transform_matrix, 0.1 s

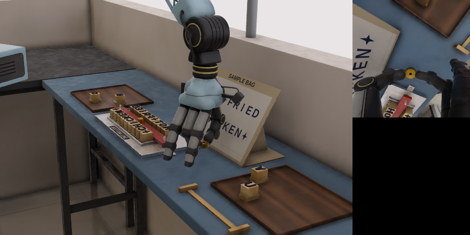R 369 -496 50, -2 0 -100, -99 10 2, 21, tips 0 -25 158, 30 103 173, 0 19 160, -30 103 172. Camera -701 -1039 535, 82 47 -33, 50 -87 0
matrix: -0.100 -0.995 -0.023 0.369 -0.995 0.100 0.002 -0.496 0.000 0.023 -1.000 0.050; gripper: 0.021; thumb: 0.000 -0.025 0.158; index: 0.030 0.103 0.173; middle: 0.000 0.019 0.160; ring: -0.030 0.103 0.172

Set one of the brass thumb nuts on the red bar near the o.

matrix: -0.132 -0.991 -0.023 0.378 -0.991 0.132 0.003 -0.451 0.000 0.023 -1.000 0.071; gripper: 0.006; thumb: 0.000 -0.022 0.157; index: 0.030 0.100 0.174; middle: 0.000 0.014 0.158; ring: -0.030 0.101 0.173
